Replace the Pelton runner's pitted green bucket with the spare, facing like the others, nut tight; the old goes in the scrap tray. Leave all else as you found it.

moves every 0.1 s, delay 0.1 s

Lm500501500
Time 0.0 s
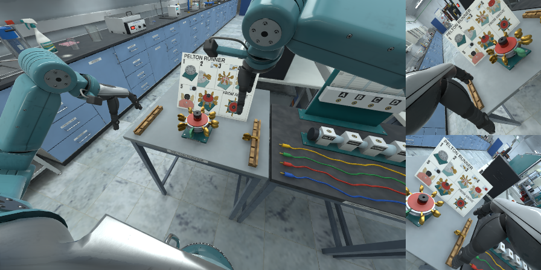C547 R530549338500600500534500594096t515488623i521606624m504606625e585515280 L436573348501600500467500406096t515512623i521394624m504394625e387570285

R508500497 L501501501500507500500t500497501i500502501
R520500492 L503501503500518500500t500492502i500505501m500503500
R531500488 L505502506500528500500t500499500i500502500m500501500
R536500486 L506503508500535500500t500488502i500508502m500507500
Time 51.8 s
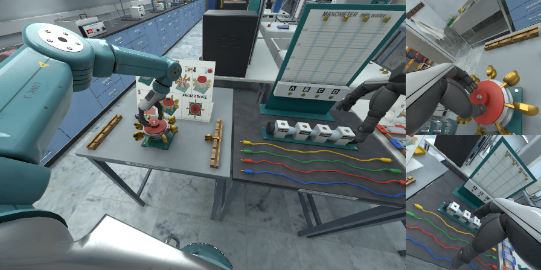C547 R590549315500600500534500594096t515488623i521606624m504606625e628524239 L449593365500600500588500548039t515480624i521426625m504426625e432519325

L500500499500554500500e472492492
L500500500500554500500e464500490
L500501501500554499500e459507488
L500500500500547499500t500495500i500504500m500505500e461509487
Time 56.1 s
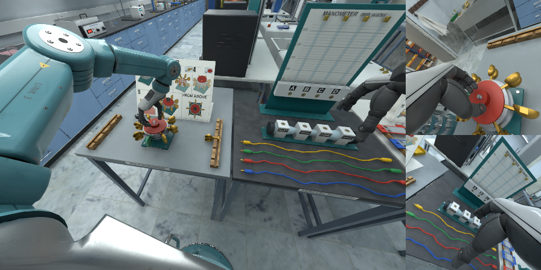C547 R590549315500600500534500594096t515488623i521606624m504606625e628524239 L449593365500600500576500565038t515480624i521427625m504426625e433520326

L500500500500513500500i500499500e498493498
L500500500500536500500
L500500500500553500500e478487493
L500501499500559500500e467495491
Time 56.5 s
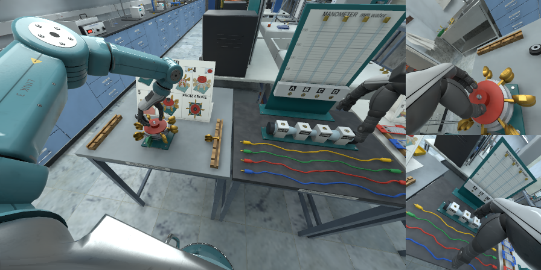C547 R590549315500600500534500594096t515488623i521606624m504606625e628524239 L449593365500600500596500527039t515480624i521426625m504426625e429517324

L500501500500560500500e458502488
L500501500500560499500e453509485
L500501500500560499500e449514480
L500500500500559500500
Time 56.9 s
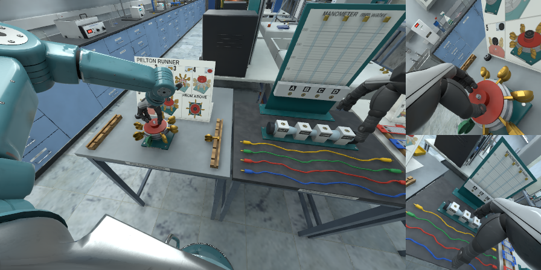C547 R590549315500600500534500594096t515488623i521606624m504606625e628524239 L449593365500600500588500452039t515480624i521426625m504426625e416518320

Re500501500 L500500500500559500500e448520469
L500500500500560499500
L498501500500558499500
L499500500500554499500
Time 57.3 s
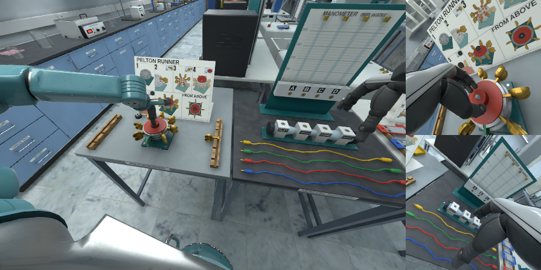C547 R590549315500600500534500594096t515488623i521606624m504606625e628524240 L450593365500600499511500401039t515480624i521426625m504426625e391527305

L500500500500550499500
L500501501500544499500
L499501501500540499500
L499501501499538499500
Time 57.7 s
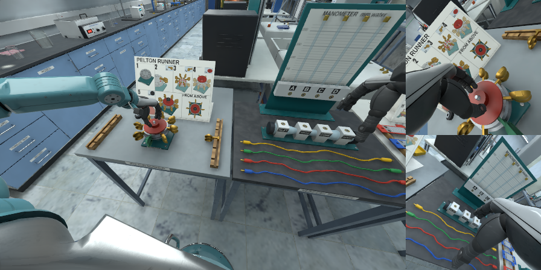C547 R590549315500600500534500594096t515488623i521606624m504606625e628524239 L450593365499600500454500411039t515480624i521426625m504426625e384529298

L499500501500537499500
L499500501500537500500
L499500501500537500500m500501500
L501499500500534499500t500496500i500504500m500505500
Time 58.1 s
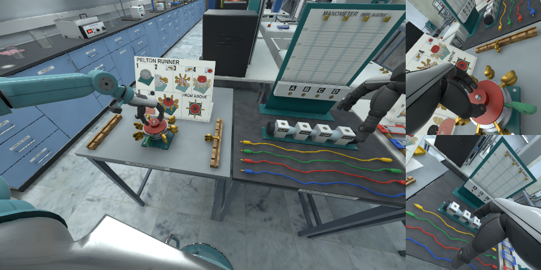C547 R590549315500600500534500594096t515488623i521606624m504606625e628524239 L449593365499600500415499448039t515480624i521426625m504426625e385530298

L501499500500529499500
L501500500500519500500i500504500m500505500
Lt500497500i500504500m500505500
Lt500497500
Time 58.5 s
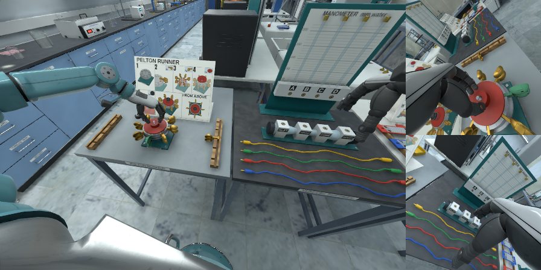C547 R590549315500600500534500594096t515488623i521606624m504606625e628524239 L449593365500600500402500480029t515476624i521431625m504433625e389531304

Li500504500m500502500
Lt500497500
Lt500499500i500499500m500501500
L500500500500495500500t500501500i500499500m499500500
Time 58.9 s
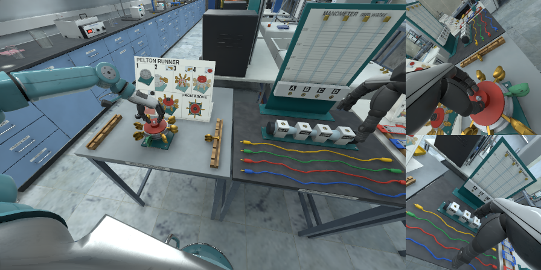C547 R590549315500600500534500594096t515488623i521606624m504606625e628524239 L449593365500600500402500480024t516473624i521434625m504435625e390531304

L499500500500480500500t499500500i500500501m500501500
L499500500500466501500t500494499i500505499m500502499
L499500499500460500500t501487497i500509498m500504499
L500500499501460500500t500501500i500501500m501500500
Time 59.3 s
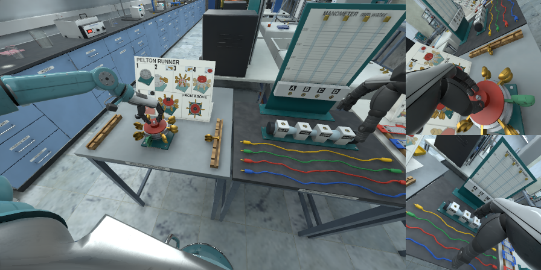C547 R590549315500600500534500594096t515488623i521606624m504606625e628524239 L449593365499600500414499449019t515471624i521436625m504436625e386531300

L501500500500461500500t499504501i500497501m500498501
L501499500500460500500
L500500500500457500500
L500500501501454500500m500499500
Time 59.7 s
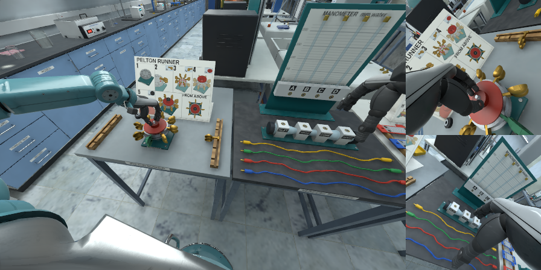C547 R590549315500600500534500594096t515488623i521606624m504606625e628524239 L449593365499600499455499411021t515472624i521435625m504435625e384531297

L500500502501449500500
L500500502501445500500
L500499501501444500500
L500499500500444501500e541494535
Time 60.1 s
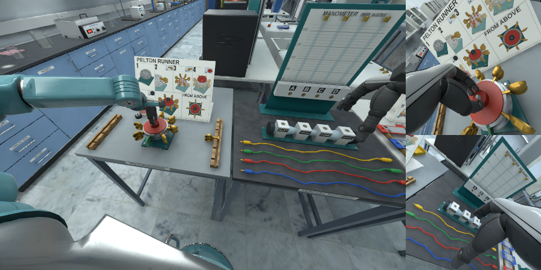C547 R590549315500600500534500594096t515488623i521606624m504606625e628524239 L449593365501600500537500407022t515472624i521435625m504434625e394529308

L500500500500443501500
L500500500500443501500
L500500500499443501500e541502523
L501500499499444501500e542497520
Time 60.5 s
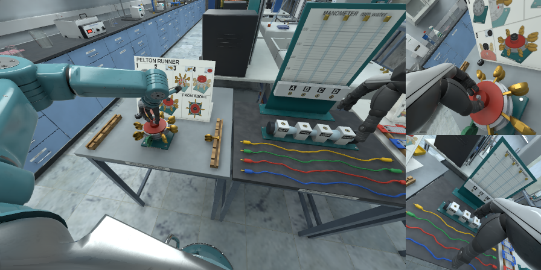C547 R590549315500600500534500594096t515488623i521606624m504606625e628524239 L449593365501600501589500454022t515472624i521435625m504434625e407529318

L501501499499444501500e541490516
L501500500500447500500e536488512
L501499501500461500500e525489506
L500499500500476500500
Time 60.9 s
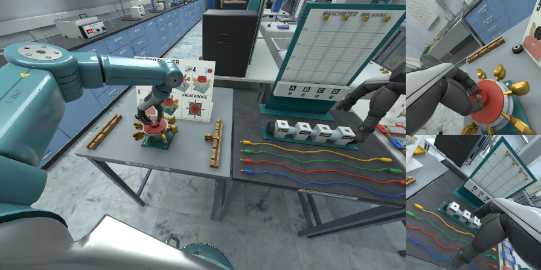C547 R590549315500600500534500594096t515488623i521606624m504606625e628524239 L449593365500600500594500533022t515472624i521435625m504434625e425525325

L500499500500483500500
L500500500500484500500e508499502
L500500500500485500500
L501501499500485500500e511491501
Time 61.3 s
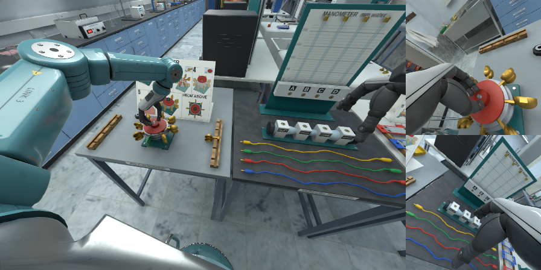C547 R590549315500600500534500594096t515488623i521606624m504606625e628524239 L449593365500600500585500553022t515472624i521435625m504434625e428525326

L500500499500486500500e517482501
L499497501500492500500
L499496501500497500500
hold
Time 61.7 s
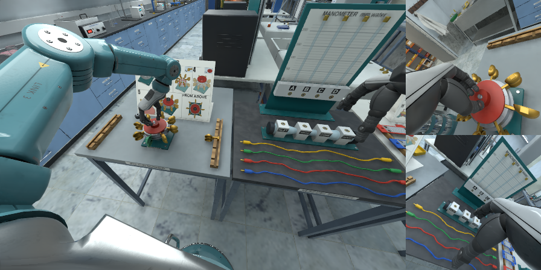C547 R590549315500600500534500594096t515488623i521606624m504606625e628524239 L449592365500600500576500565022t515472624i521435625m504434625e433520326

L500499500
hold
hold
L500502500
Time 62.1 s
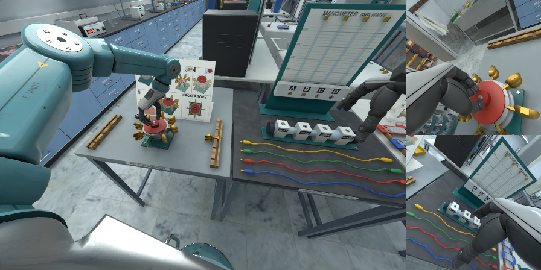C547 R590549315500600500534500594096t515488623i521606624m504606625e628524239 L449592365500600500576500566022t515472624i521435625m504434625e433520326

L500503500
hold
L500501500
hold
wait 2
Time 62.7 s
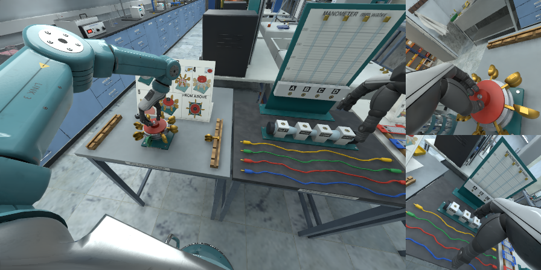C547 R590549315500600500534500594096t515488623i521606624m504606625e628524239 L449593365500600500576500565022t515472624i521435625m504434625e433521326

Lt500506500i500493500m500494500
Lt500508500i500491500m500492500
Lm500493500
hold
hold
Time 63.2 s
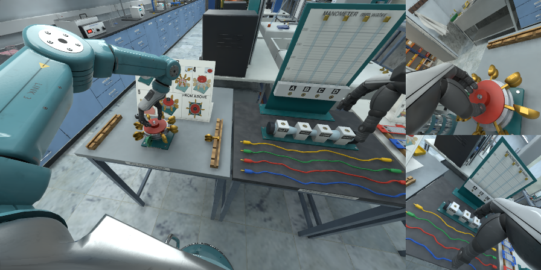C547 R590549315500600500534500594096t515488623i521606624m504606625e628524239 L449593365500600500576500565038t515480624i521426625m504427625e433521326

hold
L500500500500513500500m500499500e499492498
L500500500500536500500
L500500500500553500500e479487493
L499501500500559500500e466496491
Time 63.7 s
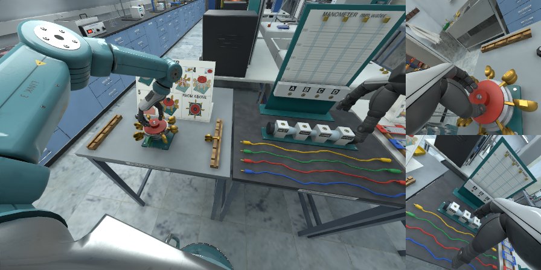C547 R590549315500600500534500594096t515488623i521606624m504606625e628525239 L449594365500600500593500537039t515480624i521426625m504425625e429517325

L500501500500560500500e458504489
L501500500500560499500e453509485
L501501499500560499500e450514481
L500500500500560500500
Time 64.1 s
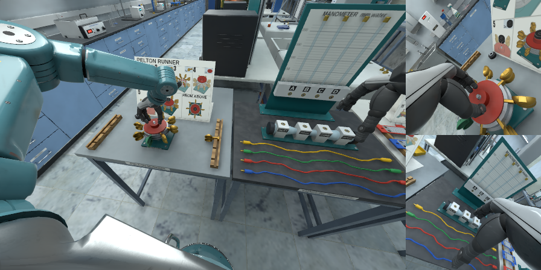C547 R590549315500600500534500594096t515488623i521606624m504606625e628525240 L449593365500600500588500453039t515480624i521426625m504425625e410520318

Re500501500 L500500501500560500500e448518469
L500500500500559499500
L498500499500557499500t500501500
L499500500500554499500
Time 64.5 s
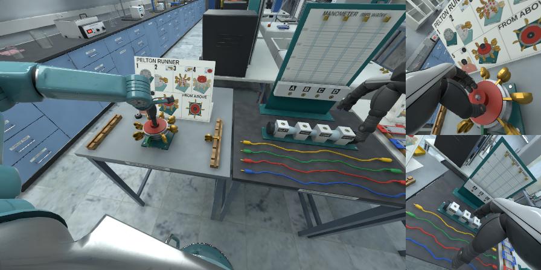C547 R590549315500600500534500594096t515488623i521606624m504606625e628525240 L450593365500600499521500402039t515480624i521426625m504425625e391527305

L500501501500550499500
L499501501500544499500
L499501501500540499500
L499500501500538499500
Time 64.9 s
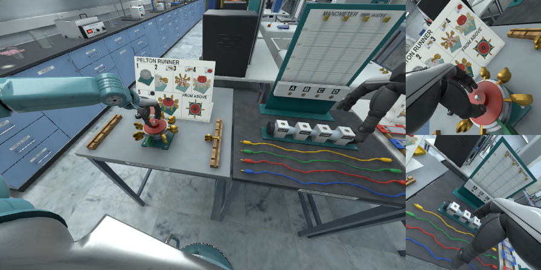C547 R590549315500600500534500594096t515488623i521606624m504606625e628525240 L450593365499600500460500408040t515481624i521426625m504425625e384529298

L499500501500537500500
L499500501500537500500
L500500501500538500500t501499500i500501500m500501500e510506512
L501500501500534499500t501496500i500505500m500505500
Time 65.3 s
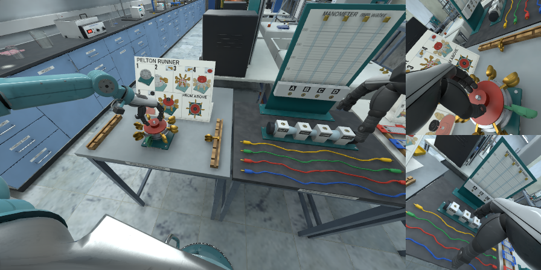C547 R590549315500600500534500594096t515488623i521606624m504606625e628525240 L449593365499600500415500447040t515481624i521426625m504425625e386531300

L501500500500528499500
L501499500500518500500t500496500i500505500m500505500
L500500499500508500500t500497500i500505500m500505500
Lt500497500m500504500
